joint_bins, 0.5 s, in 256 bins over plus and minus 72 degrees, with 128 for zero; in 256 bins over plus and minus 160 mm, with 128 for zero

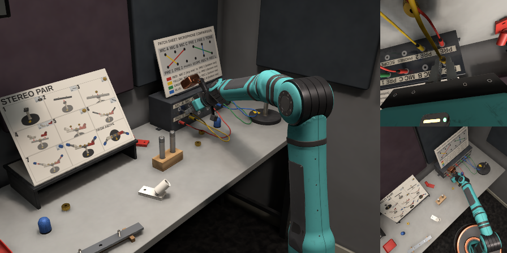R joints 77 10 102 50 30 -65, 336 -788 113, 53 -57 -62, 74 67 1, 13. Base. Camera 497 719 790, -10 -89 -45, -99 11 0

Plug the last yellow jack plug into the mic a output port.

127 130 126 126 127 131 1 128 128 128
